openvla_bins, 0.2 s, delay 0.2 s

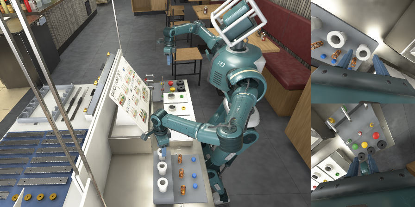R 99 -290 1432, 6 79 61, 35 -59 73, 27. L 30 225 1008, 6 79 61, -29 -57 77, 60. Base. Camera 913, -6 -79 -61

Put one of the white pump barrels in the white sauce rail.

128 128 128 128 128 128 63 128 131 130 128 128 128 140 128 128 128
